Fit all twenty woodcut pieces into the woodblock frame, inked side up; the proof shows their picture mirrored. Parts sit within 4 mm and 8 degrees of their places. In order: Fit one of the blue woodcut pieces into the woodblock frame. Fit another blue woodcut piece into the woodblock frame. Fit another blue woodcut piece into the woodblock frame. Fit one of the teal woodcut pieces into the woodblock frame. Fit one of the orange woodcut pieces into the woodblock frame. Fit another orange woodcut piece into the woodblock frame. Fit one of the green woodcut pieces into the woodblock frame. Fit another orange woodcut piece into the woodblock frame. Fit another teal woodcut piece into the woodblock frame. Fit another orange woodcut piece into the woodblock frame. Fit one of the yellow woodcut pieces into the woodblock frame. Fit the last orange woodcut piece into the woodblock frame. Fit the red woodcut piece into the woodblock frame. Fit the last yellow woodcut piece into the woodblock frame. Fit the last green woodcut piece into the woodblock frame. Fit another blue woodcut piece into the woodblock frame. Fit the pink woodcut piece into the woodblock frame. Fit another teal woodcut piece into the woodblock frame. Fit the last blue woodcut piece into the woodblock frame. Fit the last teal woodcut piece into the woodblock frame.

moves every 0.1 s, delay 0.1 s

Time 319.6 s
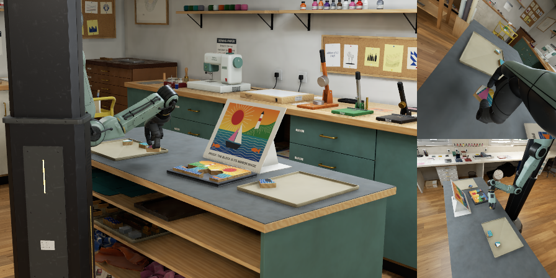C511 R443629862499600501463499593023t522527629i522584630m508554576r487551567e390599793

R546501458499515499500
R547501458498514499500
R547500458498514499500
R547500458499515499500
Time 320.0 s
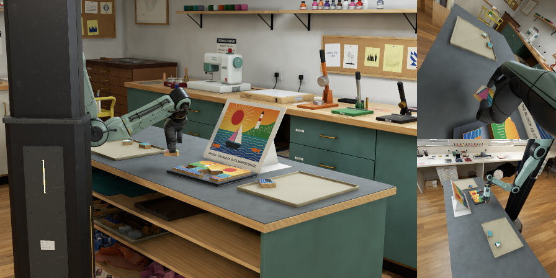C511 R463629843499600501484499599023t522527629i522584630m508554576r487551567e395598790

R546501458499515499500
R546501458499515500500
R546502458499515500500
R546505459499515499500
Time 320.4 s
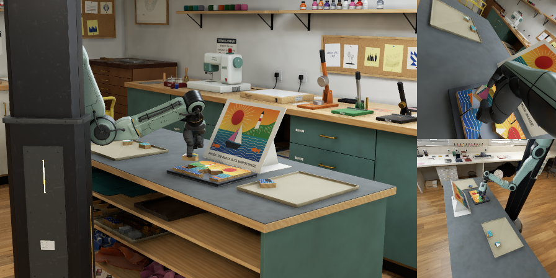C511 R483630825499600501507499600023t522527629i522584630m508554576r487551567e405596786

R539509465499512499500
R530511472499509499500
R520510481499507499500
R512509489499504499500
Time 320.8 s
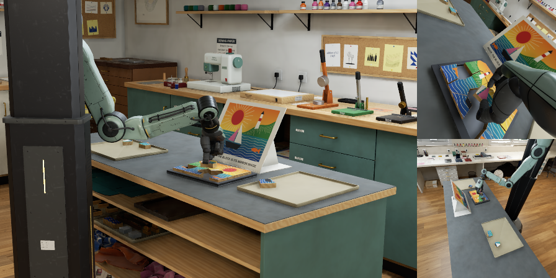C511 R500633810498600501525499597023t522527629i522584630m508554576r487551567e414592781

R506505496499502499500
hold
R500500500
hold
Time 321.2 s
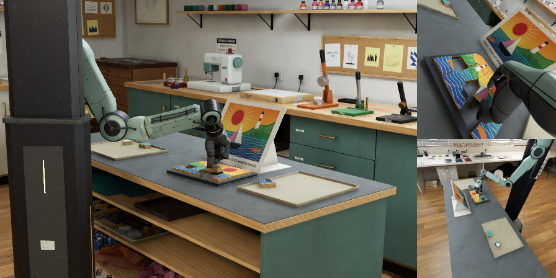C511 R504635807499600500529500596023t522527629i522584630m508554576r487551567e416592780

hold
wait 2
R499501500
R499502500500501499500
R499503500
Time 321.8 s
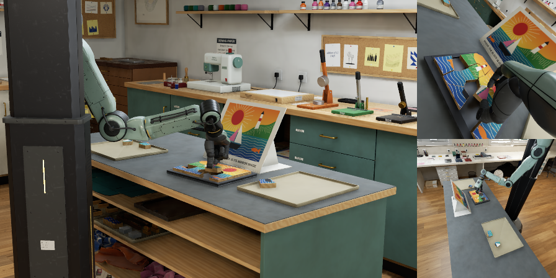C511 R503636807499600500529500596023t522527629i522584630m508554576r487551567e415592780

R499504500
R500504500
R500504500
R500504500
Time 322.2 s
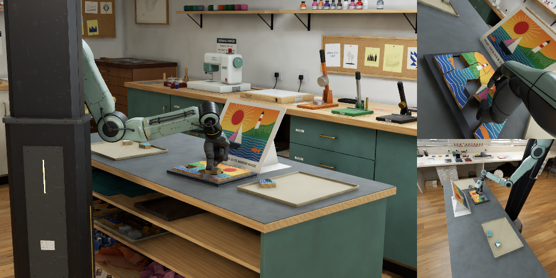C511 R503638807500600500530500595023t522527629i522584630m508554576r487551567e414592780

R500505500
R500505500
R500504500
R501503500
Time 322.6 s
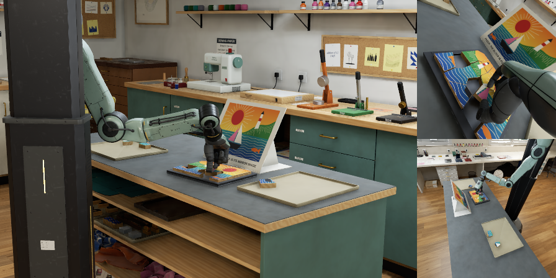C511 R503640807500600500530500595023t522527629i522584630m508554576r487551567e414592781

R503502501
R505501501
R504501500
R502500500
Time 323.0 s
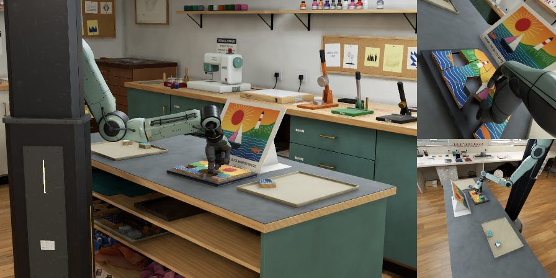C511 R505641807500600500530500595023t522527629i522584630m508554576r487551567e415592781

hold
hold
Rt500505498i501495499
Rt500501500i500499500
Rt500499500i500501500
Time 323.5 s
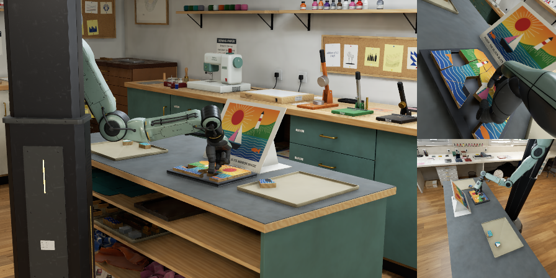C511 R505641807500600500530500595023t522527629i523584630m508554576r487551567e415592781

hold
Rt500498500i500502500
Rt500497500i500503500m500499502r500499502
hold
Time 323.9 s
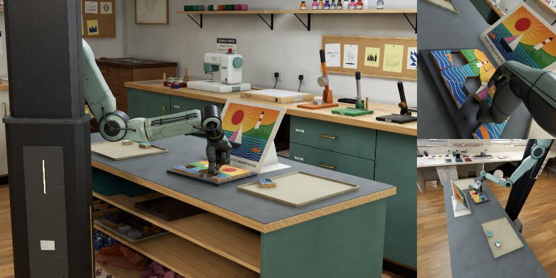C511 R505641807500600500530500595024t522526629i523585630m508554576r487551567e415592781

Ri499503500
R500499500
R500496500
R500492500m500500503r500499503
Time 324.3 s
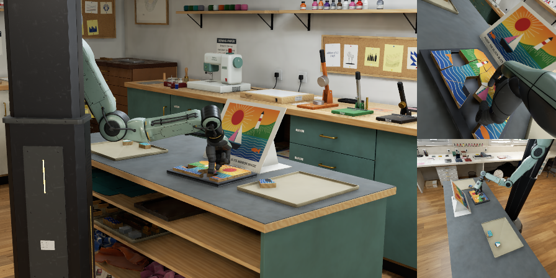C511 R505641807500600500530500595028t522524629i522589630m508553578r487550569e416592781

R500489500m500499507r500499506
R500490500i500499500m500499508r500499507
R500495500m500500507r500499507
Rm500500505
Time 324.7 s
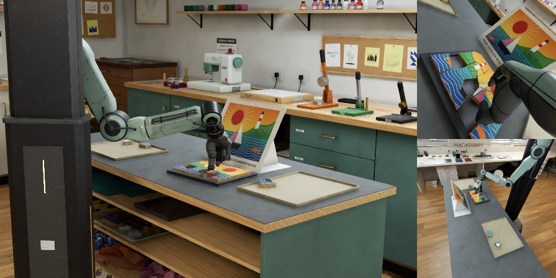C511 R505637807500600500530500595028t522524629i522589630m508552584r487549574e416592781

Rr500500503
Rm500500502
R499497502i500501500r500500501
R496490506500499500500
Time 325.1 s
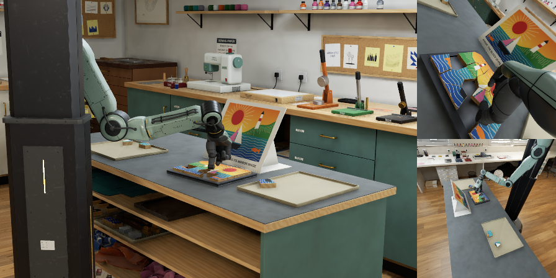C511 R505636807500600500530500595027t522524629i522588630m508552589r487549579e416591781

R492485512500498500500
R485486522500497500500i500501500
R478489533500496501500
R472492544500495501500
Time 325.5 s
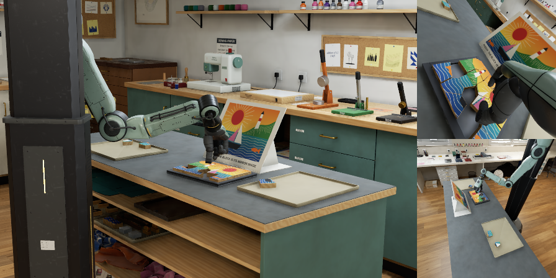C511 R501631813500600500527500596028t522524629i522589630m508552589r487548579e414592782

R467496551500493500500
R465499554500493500500
R464500555500493500500
R464500554501493501500
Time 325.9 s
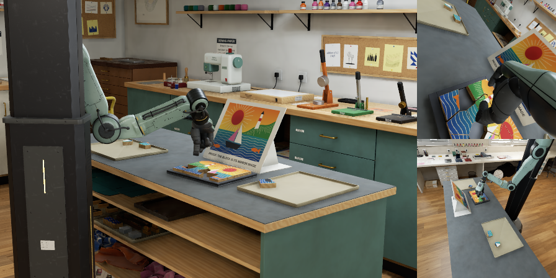C511 R487629834500600499518501598028t522524629i522590630m508552589r487548579e406596789

R464500554501493501500
R465500554501493500500
R465500555501493500500
R465500554501494501500
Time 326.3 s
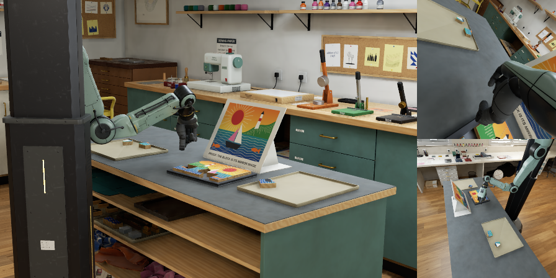C511 R471629858500600499508501600028t522524629i522590630m508552589r487548579e399597794

R465500554502493501500
R465499555502493500500
R465499555501493500500
R465500555501493500500
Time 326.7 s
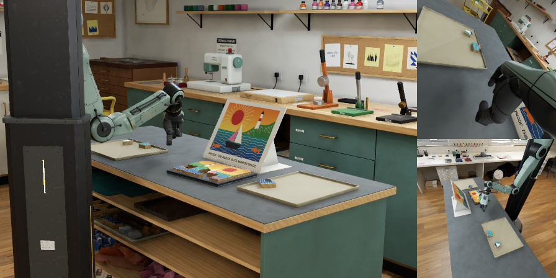C511 R455629881500600499497501600028t522524629i522590630m508552589r487548579e396597801

R465500555501494500500
R465499555502494500500
R465499554502493501500
R465500555501493501500
